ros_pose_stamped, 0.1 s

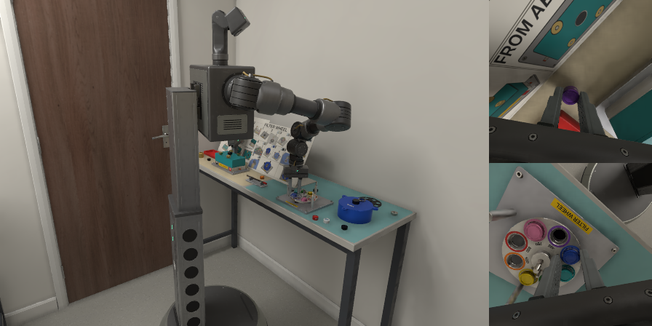R 389 -59 57, 0 0 -100, -93 37 0, 29. L 326 652 34, 0 0 -100, -67 -74 0, 24. Base. Camera -311 -1300 639, 32 90 -30, 94 -34 1
right_pose: {position: {x: 0.3892, y: -0.0590, z: 0.0567}, orientation: {x: 0.560, y: -0.828, z: 0.002, w: 0.002}}
right_gripper: {position: 0.0287}
left_pose: {position: {x: 0.3257, y: 0.6522, z: 0.0340}, orientation: {x: 0.934, y: -0.358, z: 0.002, w: 0.001}}
left_gripper: {position: 0.0236}
base: {forward: 0.0000, left: 0.0000, turn_left: 0.000}

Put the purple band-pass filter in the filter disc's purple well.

right_pose: {position: {x: 0.3741, y: -0.0949, z: 0.0730}, orientation: {x: 0.601, y: -0.800, z: 0.002, w: 0.002}}
left_pose: {position: {x: 0.3245, y: 0.6464, z: 0.0848}, orientation: {x: 0.954, y: -0.299, z: 0.001, w: 0.001}}
left_gripper: {position: 0.0137}
